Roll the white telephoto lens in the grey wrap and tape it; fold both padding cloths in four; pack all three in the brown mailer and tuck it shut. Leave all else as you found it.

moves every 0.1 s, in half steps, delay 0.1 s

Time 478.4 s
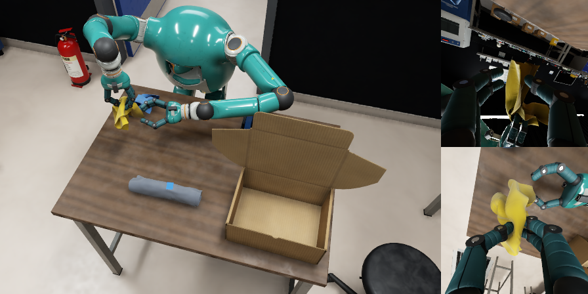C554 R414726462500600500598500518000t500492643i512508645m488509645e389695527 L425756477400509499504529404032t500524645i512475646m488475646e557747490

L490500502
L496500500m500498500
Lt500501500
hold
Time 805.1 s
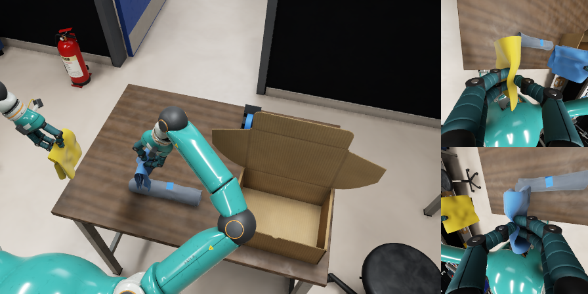C554 R443719401455588513585547475000t500495642i512508645m488509645e509701340 L374719413546588494588453489000t500506642i512489646m488489646e289702386

hold
hold
hold
hold
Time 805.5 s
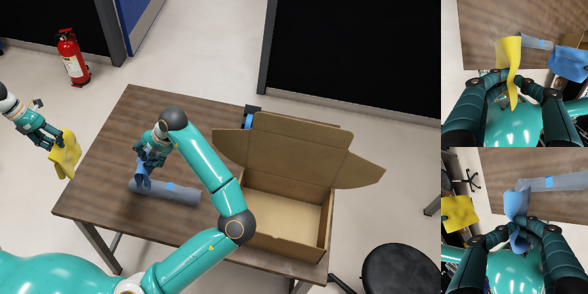C554 R443719401455588513585547475000t500495642i512508645m488509645e509701340 L374719413547588494588453489000t500506642i512489646m488489646e289702386

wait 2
B500498500
B500496500
B500493499
B500490499
B500487499
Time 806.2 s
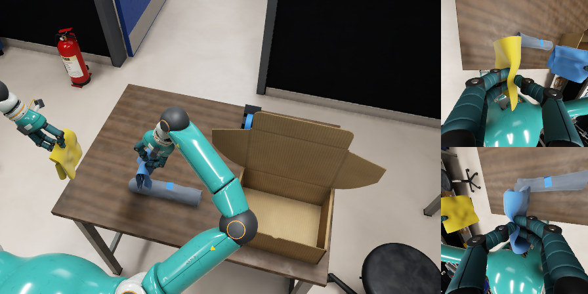C554 R444719400455588513585547475000t500495642i512508645m488509645e510701339 L375719413547588494588453489000t500506642i512489646m488489646e290702386

B500485499
B500483499
B500480499
B500478498
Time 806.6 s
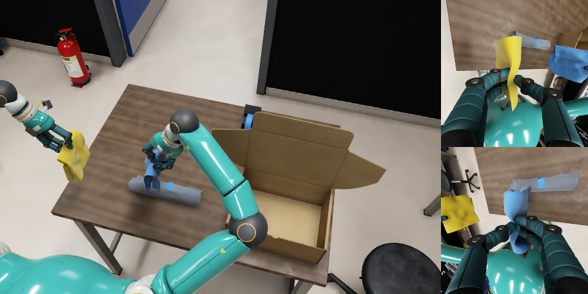C554 R452719399455588513585547475000t500495642i512508645m488509645e517701338 L383719412547588494588453489000t500506642i512489646m488489646e297702385

B500476498
B500474498
B500472498
B500470498
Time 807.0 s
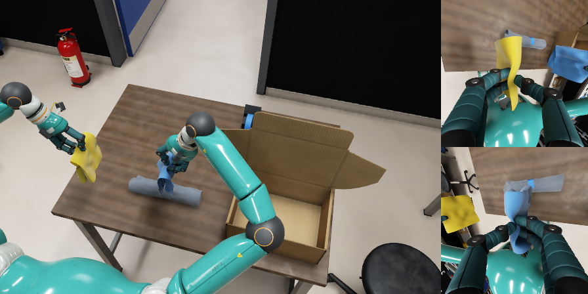C554 R462719396455588513585547474000t500495642i512508645m488509645e527701335 L393719410547588493587453488000t500506642i512489646m488489646e307702383

B500468498
B499466497
B499465497
B500464497
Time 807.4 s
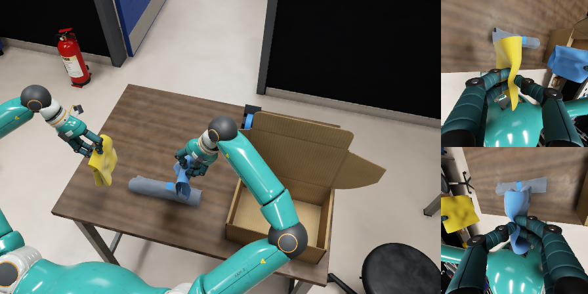C554 R476719393455588514584547474000t500495642i512508645m488509645e541701331 L407719407546588493587453487000t500506642i512489646m488489646e321702381

B500463498
B500462497
B500461497
B500460497
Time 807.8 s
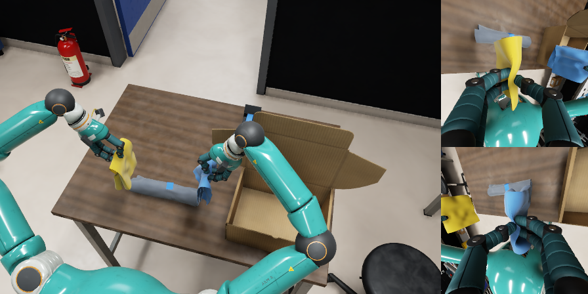C554 R493719389455588514584547473000t500495642i512508645m488509645e557701327 L424719404546588493587453487000t500506642i512489646m488489646e338702378

B500460497
B500460497
B500460497
B500460497
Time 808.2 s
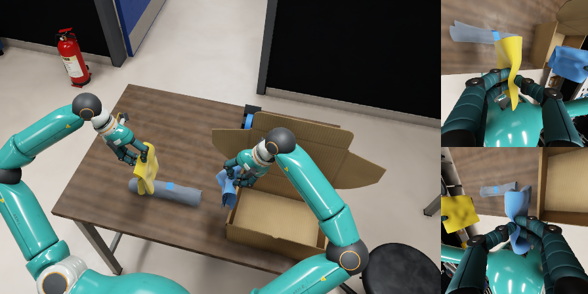C554 R511719385456588515584547472000t500495642i512508645m488509645e574701322 L442719400546588492587453486000t500506642i512489646m488489646e355702375

B500460497
B500461497
B499461497
B499462497
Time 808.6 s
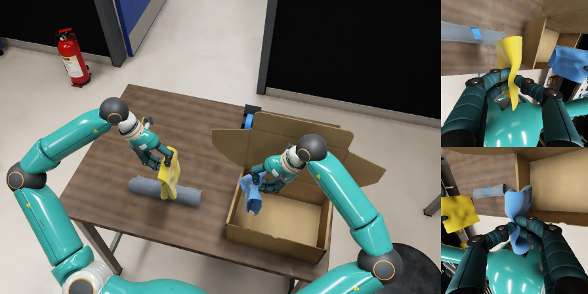C554 R526719381456588515584547472000t500495642i512508645m488509645e591701316 L458719396546588492587453485000t500506642i512489646m488489646e373702372

B500463498
L500500500 B500464498
B500466497
B500467497
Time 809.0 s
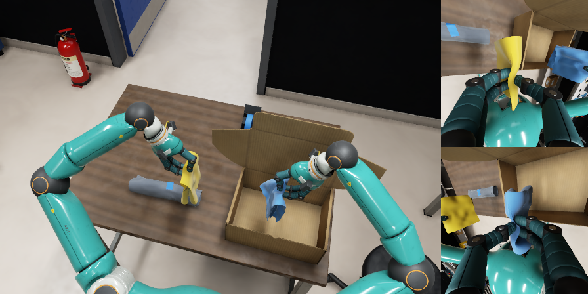C554 R545719375456588515583547471000t500495642i512508645m488509645e607701311 L477719392546588492587453484000t500506642i512489646m488489646e390702368

B500468498
B500470498
B500472498
B500474498
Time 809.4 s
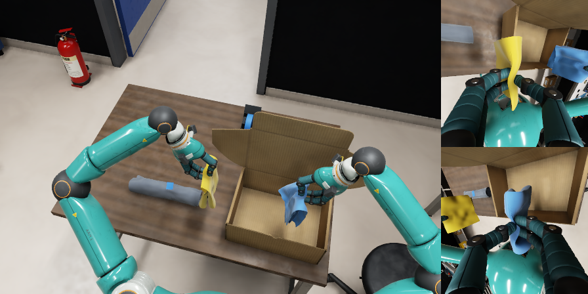C554 R559719371456588516583547470000t500495642i512508645m488509645e621701307 L491719388546588491587453484000t500506642i512489646m488489646e404702366

B500476498
B500478498
B500480499
B500483499
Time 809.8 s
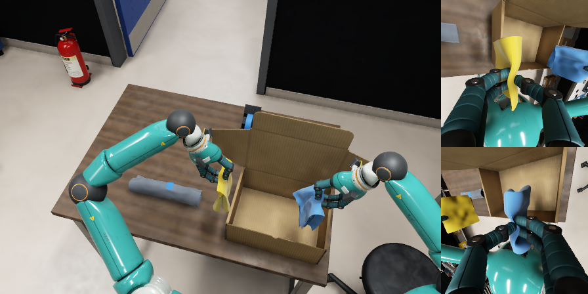C554 R570719368456588516583547470000t500495642i512508645m488509645e631701304 L502719386546588491587453483000t500506642i512489646m488489646e415702364

B500486499
B500488499
B500490499
B500493499
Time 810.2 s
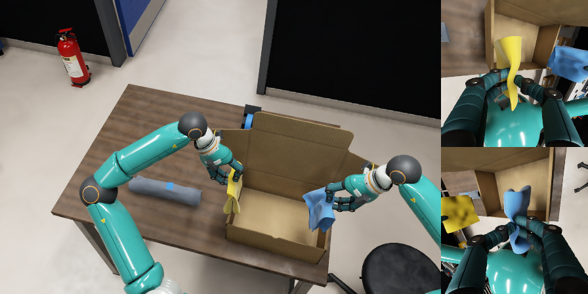C554 R576719367456588516583547470000t500495642i512508645m488509645e638701302 L508719384546588491587453483000t500506642i512489646m488489646e421702362

B500496500
hold
hold
hold
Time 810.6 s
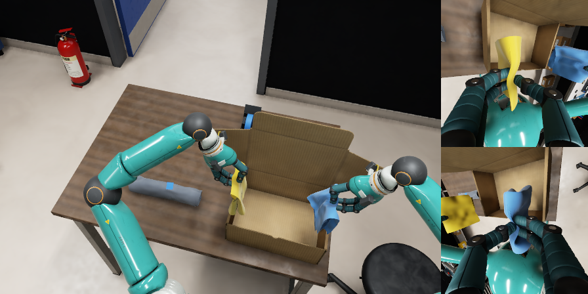C554 R579719366456588516583547469000t500495642i512508645m488509645e640701301 L511719383546588491587453483000t500506642i512489646m488489646e423702362

hold
hold
hold
hold
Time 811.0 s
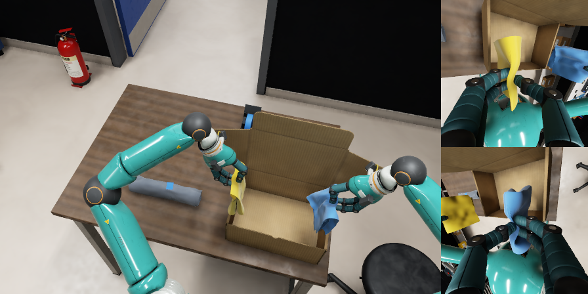C554 R579719366456588516583547469000t500495642i512508645m488509645e640701301 L511719383546588491587453483000t500506642i512489646m488489646e423702362

hold
hold
hold
hold
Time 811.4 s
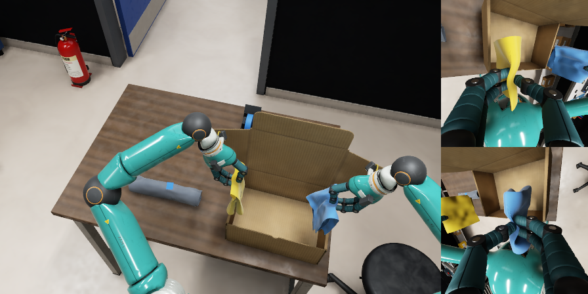C554 R579719366456588516583547469000t500495642i512508645m488509645e640701301 L511719383546588491587453483000t500506642i512489646m488489646e423702362

hold
hold
hold
hold
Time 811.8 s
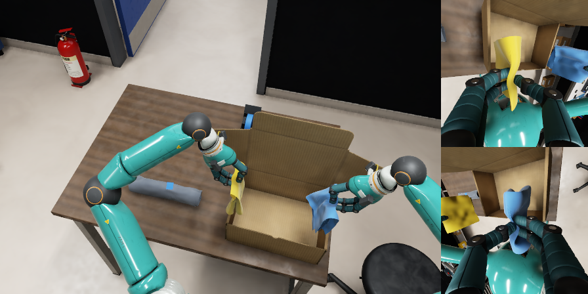C554 R579719366456588516583547469000t500495642i512508645m488509645e640701301 L511719383546588491587453483000t500506642i512489646m488489646e423702362

hold
hold
hold
hold
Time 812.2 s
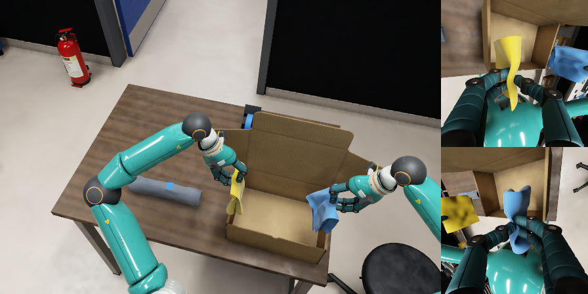C554 R579719366456588516583547469000t500495642i512508645m488509645e640701301 L511719383546588491587453483000t500506642i512489646m488489646e423702362

hold
hold
hold
hold
R494502504501500503500 L496500500
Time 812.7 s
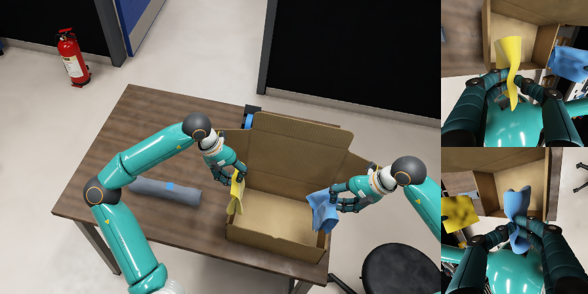C554 R579719366456588516583547469000t500495642i512508645m488509645e640701301 L511719383546588491587453483000t500506642i512489646m488489646e423702362

R486504509 L490500502
R479508514502498505500 L485500503
R474510520503498508500 L479500505
R468514524504498509500 L477500506
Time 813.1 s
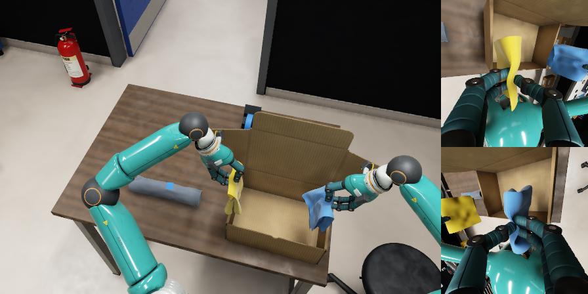C554 R575720368453587517582550471000t500495642i512508645m488509645e639701302 L508719384546588491587453483000t500506642i512489646m488489646e422702361

R461518527505498512500 L474500507
R455524531504496513500 L470500507
R450530531505496516500 L468500506500502500500
R449532530505498516500m500482492 L470500507
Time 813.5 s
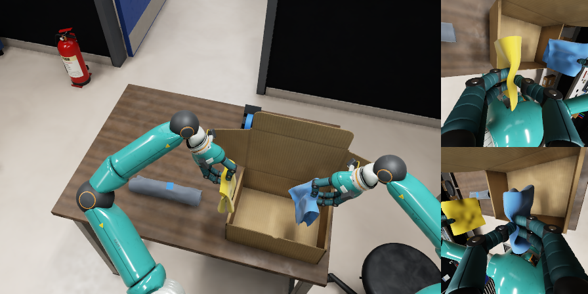C554 R566724375445582518578558474000t500495642i512508645m488509645e638703307 L502719385546588491587453483000t500506642i512489646m488489646e419704360

R450534526505498516500e497512519 L473500504
R451538524506498514500e497514519 L476500503
R451542522506498514500e496516521 L478500504501500498500
R451546522505498516500t500517490 L479502505499500497500
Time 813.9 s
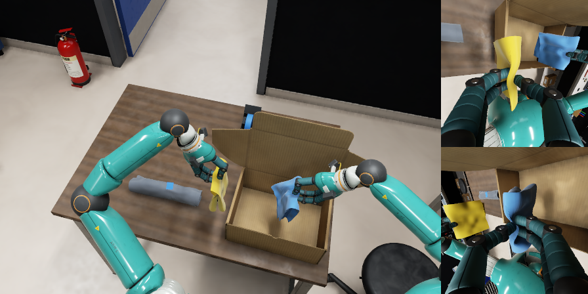C554 R555732380436574520571567478000t500495642i512508645m488509645e637707312 L496719386546588491586453482000t500506642i512489646m488489646e415705358

R454548519505500516500 L482500504
R455554517504500513500 L483500502499500497500
R459556515504498513500 L483500502
R465558511504498513500 L483500502
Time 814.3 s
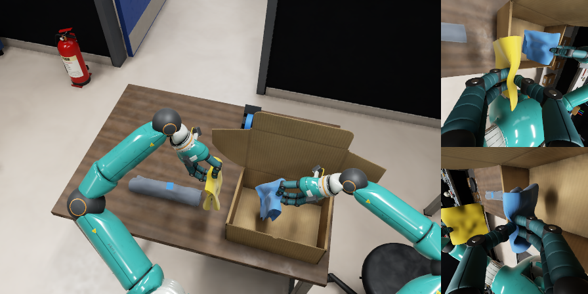C554 R546741384429567522564574480000t500495642i512508645m488509646e637712317 L493719387548587490585451482000t500506642i512489646m488489646e412707356

R470558509504500513500 L485500503
R478556507504500513500 L485500503
R484550505503498511500 L487500504
R487542503503498508500 L489500503
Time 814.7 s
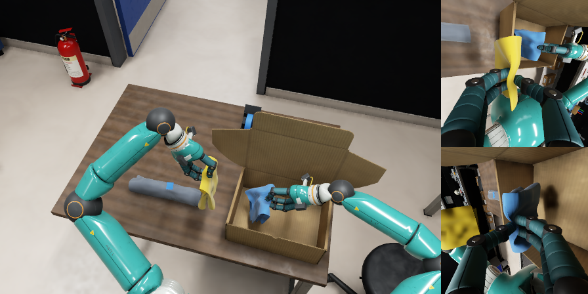C554 R539755386422558523556581483000t500495642i512508645m488509646e637720321 L489719388548587490585451482000t500506642i512489646m488489646e411708355

R490536502502498505500e501518507 L489500503
R495528502502500505500 L492500503499500497500
R497520501 L495500502
R500512500 L497500501500500500500
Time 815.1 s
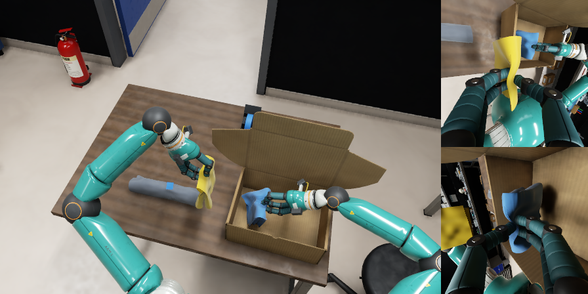C554 R537762387419555523553584485000t500495642i512508645m488509646e638725323 L487719388549586490585450483000t500506642i512489646m488489646e409709355

R500504500
hold
hold
hold
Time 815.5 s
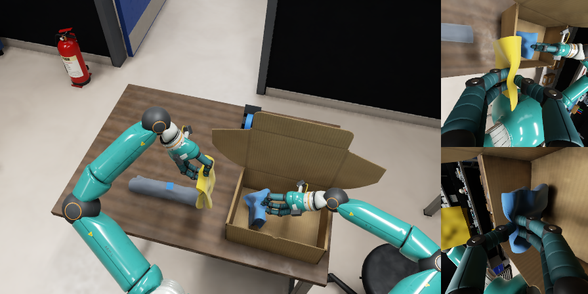C554 R537763387419555523553584485000t500495642i512508645m488509646e638726323 L487719388549587490585450482000t500506642i512489646m488489646e409709354

hold
L503500499
hold
hold
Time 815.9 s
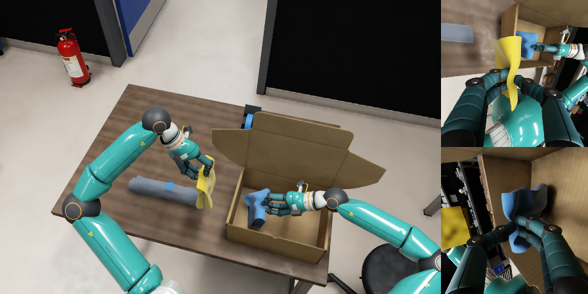C554 R537763387419555523553584485000t500495642i512508645m488509646e638726323 L487719388549587490585450483000t500506642i512489646m488489646e409709355

hold
hold
hold
hold
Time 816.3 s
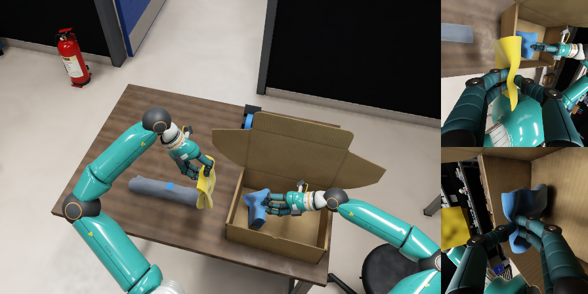C554 R537763387419555523553584485000t500495642i512508645m488509646e638726323 L487719388549587490585450482000t500506642i512489646m488489646e409709355

hold
hold
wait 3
R497500501
R489502503
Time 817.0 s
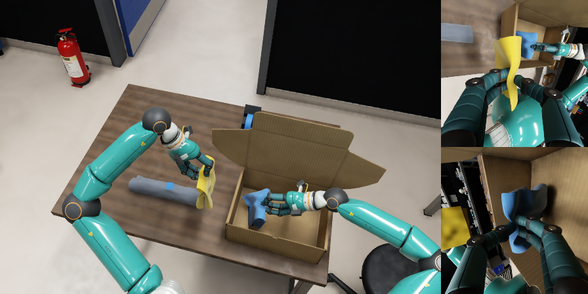C554 R537763387419555523553584485000t500495642i512508645m488509646e638726323 L487719388549587490585450482000t500506642i512489646m488489646e409709355

R481506506
R477508506
R474508507
R474506507
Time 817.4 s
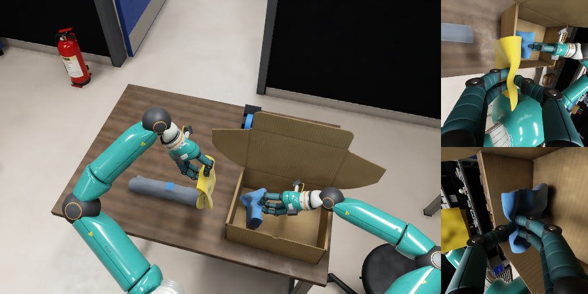C554 R533764388419555523553584485000t500495642i512508645m488509646e636726325 L487719388549587490585450483000t500506642i512489646m488489646e409709355

R478506507
R487504504
hold
hold
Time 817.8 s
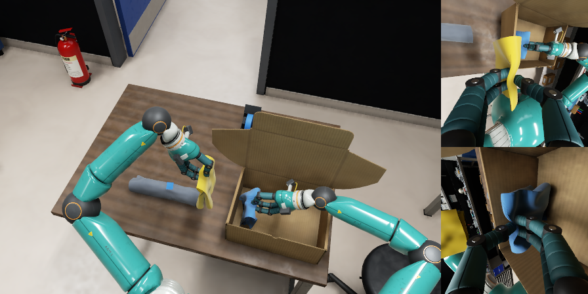C554 R529765389419555523553584485000t500495642i512508645m488509646e633726329 L487719388549587490585450482000t500506642i512489646m488489646e409709355

hold
hold
hold
hold
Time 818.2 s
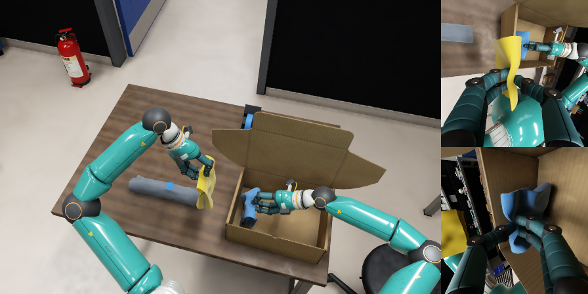C554 R529765389419555523553584485000t500495642i512508645m488509646e633726329 L487719388549587490585450482000t500506642i512489646m488489646e409709355

R505500498
R511502497
R519506494
R524508492
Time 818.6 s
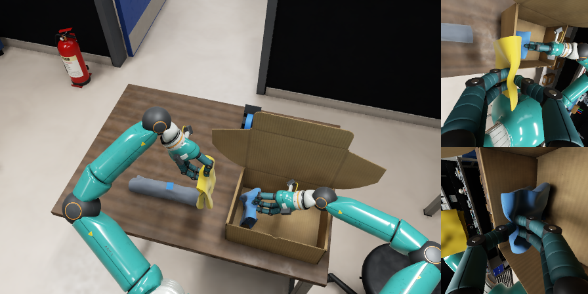C554 R530765389419555523553584485000t500495642i512508645m488509646e633726328 L487719388549587490585450482000t500506642i512489646m488489646e409709355

R529510492
R534514491500498500500
R540518487499498497500
R545522487497500492500
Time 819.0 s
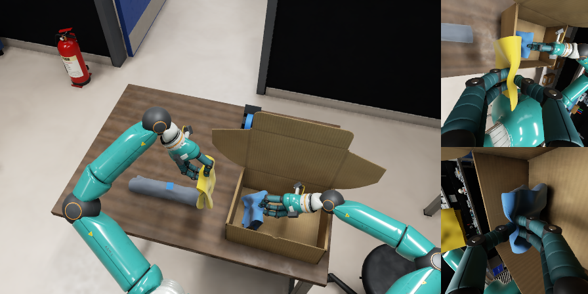C554 R535767388420555523553584485000t500495642i512508645m488509646e638728324 L487719388549587490585450482000t500506642i512489646m488489646e409709355

R539524489497500489500
R531526491496500487500e503486490
R526530493495500484500
R522530493496500482500
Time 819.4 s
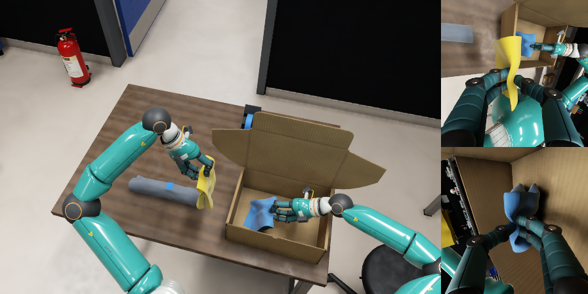C554 R545773385424561521559579483000t500495642i512508645m488509646e641728320 L487719388549587490585450483000t500506642i512489646m488489646e409709355

R516530495495500479500
R513530496495500479500
R510528498496500482500
R508524497496500487500
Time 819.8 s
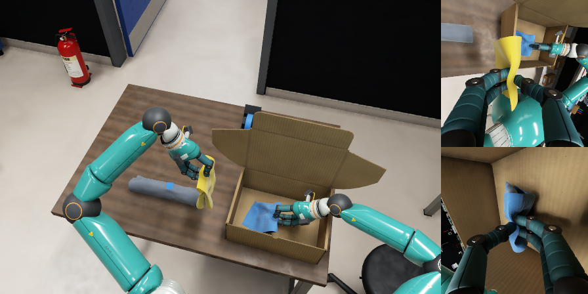C554 R549780384433572519569570481000t500495642i512508645m488509646e639725321 L487719388549587490585450482000t500506642i512489646m488489646e410709355

R505520498495500488500
R503518499497500489500
R502514501498500490500
R503510499
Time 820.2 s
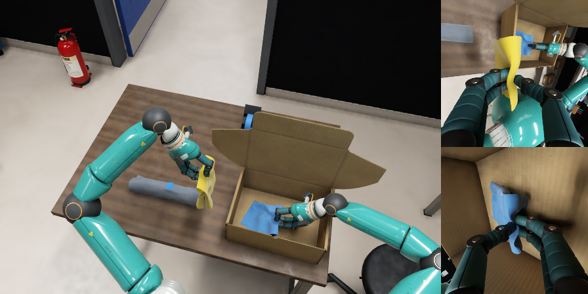C554 R550785383440578517575562479000t500495642i512508645m488509646e637723323 L487719388549587490585450482000t500506642i512489646m488489646e410709355

R500504500499500497500
hold
hold
hold
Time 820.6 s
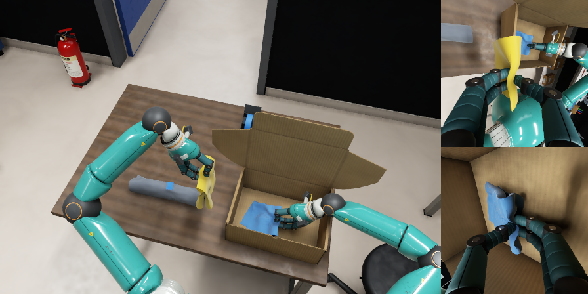C554 R550786383442580516577560478000t500495642i512508645m488509646e636723324 L487719388549587490585450482000t500506642i512489646m488489646e410709355

hold
hold
hold
R503496499
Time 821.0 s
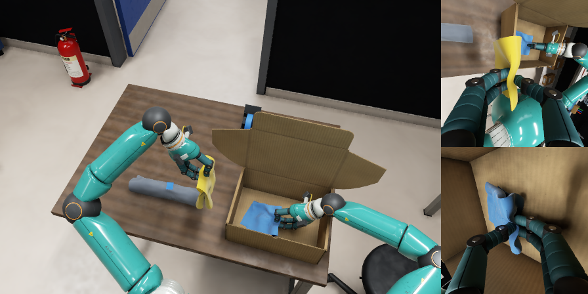C554 R550786383442580516577560478000t500495642i512508645m488509646e636723324 L487719388549587490585450482000t500506642i512489646m488489646e410709355

R506494496499500497500
R511490497498500495500
R513490496497500492500
R518490496498500490500
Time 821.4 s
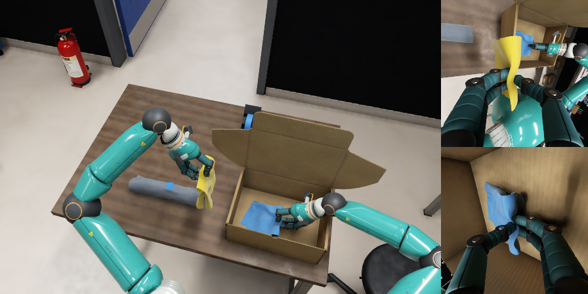C554 R551785383444581516578558478000t500495642i512508645m488509646e636722323 L487719388549587490585450482000t500506642i512489646m488489646e410709355

R521492495498500490500
R521496495497500489500
R519500494495500488500
R515502497497500489500
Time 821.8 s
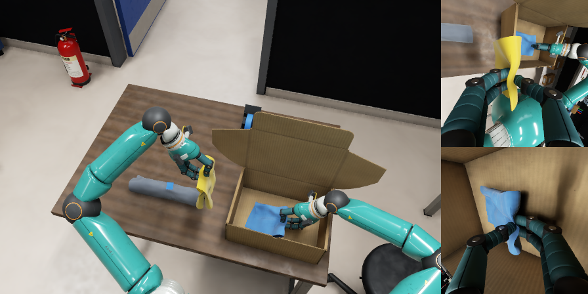C554 R556783382450585514582552477000t500495642i512508645m488509646e637719322 L487719388549587490585450482000t500506642i512489646m488489646e410709355

R513504497497500492500
R508504497498498495500
R505504498500498496500e496488500
Re496490500
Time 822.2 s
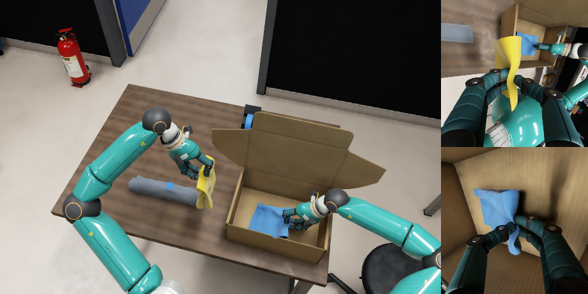C554 R559784381455589512585546476000t500495642i512508645m488509646e636718322 L487719388549587490585450482000t500506642i512489646m488489646e410709355

hold
R501502498
hold
hold
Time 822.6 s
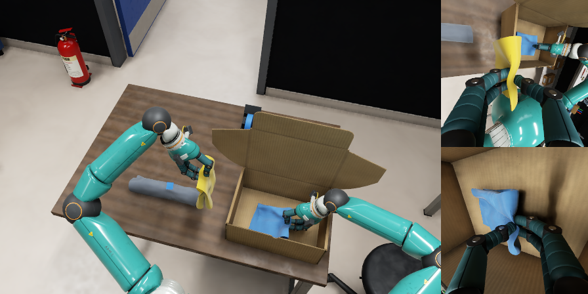C554 R559784381456589512586545477000t500495642i512508645m488509646e635717322 L487719388549587490585450483000t500506642i512489646m488489646e410709355

hold
hold
R502504501498500499500
R504510500
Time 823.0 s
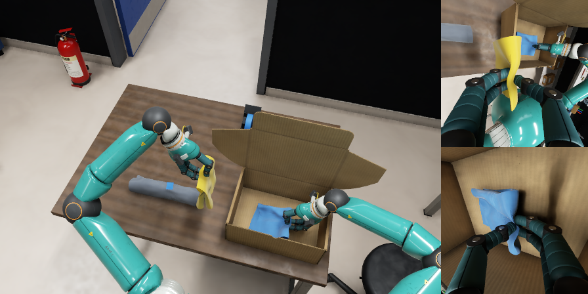C554 R559784381456589512586545477000t500495642i512508645m488509646e636717322 L487719388549587490585450482000t500506642i512489646m488489646e410709355

R505512498499500497500
R504510497
R501506498
hold
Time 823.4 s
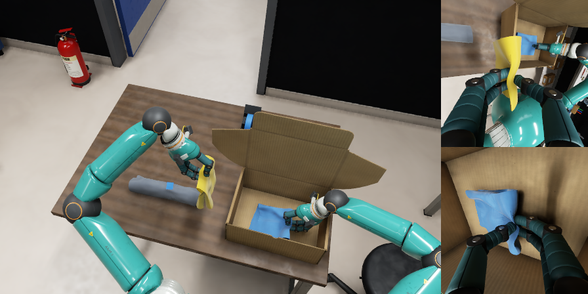C554 R560786380457590512587544476000t500495642i512508645m488509646e636717322 L487719388549587490585450482000t500506642i512489646m488489646e410709355

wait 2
Rt500515492i500487493m500485492
Rt500503498i500496498m500495497
Rt500490503i500507501m500506500
Rt500485504i500511502m500510501
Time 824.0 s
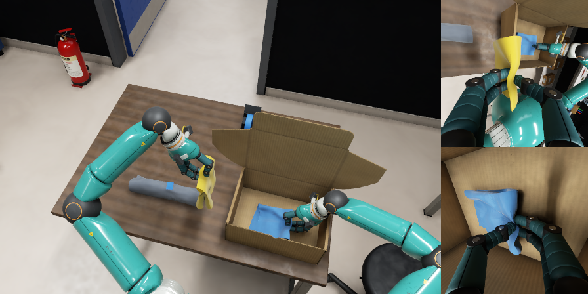C554 R560787380458590512587544476000t500494642i512508645m488509646e636718322 L487719388549587490585450482000t500506642i512489646m488489646e410709355

Rt500484504i500512502m500511502
Rt500491502i500508501m500507501
Ri500503500
hold
